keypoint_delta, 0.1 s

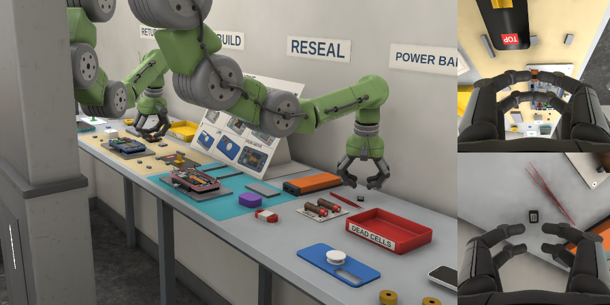R 347 453 1231, 4 99 14, -97 0 25, 23, tips 18 -19 131, 18 20 131, -18 19 131, -18 -19 130. L -257 418 1602, -13 97 20, -85 0 -53, 6, tips 18 12 131, 18 -11 131, -18 -6 129, -18 6 130. Base. Camera 485, 0 28 96, 100 0 0

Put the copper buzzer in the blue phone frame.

R500500500505500499497500501t500500500i500499500m500500500r500500500 L458513510501499504490499499t500495497i500509495m500506497r500494497 B500500500
